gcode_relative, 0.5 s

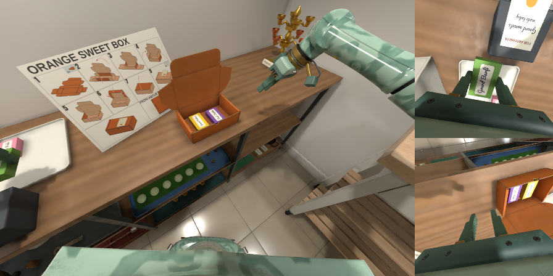R 656 -193 137, 19 44 -88, -62 75 24, 31. L 323 541 124, 0 1 -100, -51 86 1, 52. Base. Head 2 54. Camera 192 3 445, 59 2 -81, 3 -100 0

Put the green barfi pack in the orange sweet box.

T2 G91 G1 X46.8 Y-140.6 Z-2.2 A0.1 B0.1 C0.6 S46.6
